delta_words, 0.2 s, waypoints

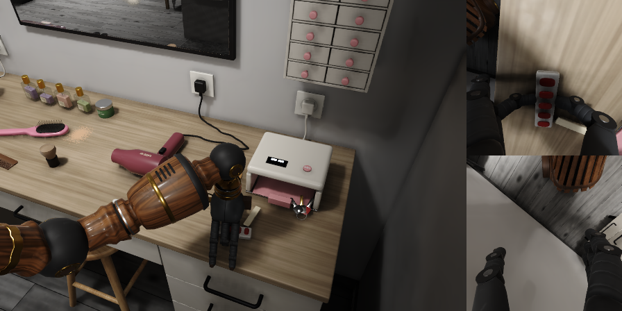R 41 706 -170, 0 100 0, -41 0 91, 126, tips 0 -75 145, 23 74 147, 0 74 147, -23 74 147. L -15 710 519, 0 100 -3, 15 3 99, 25, tips 0 24 129, 23 -90 139, 0 -19 130, -23 -91 138. Camera 1492, 0 66 75, 100 0 0

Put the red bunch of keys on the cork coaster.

R right 0 L right 0 tipaway 0 close 15t500495498i500504503m500508497r500506503
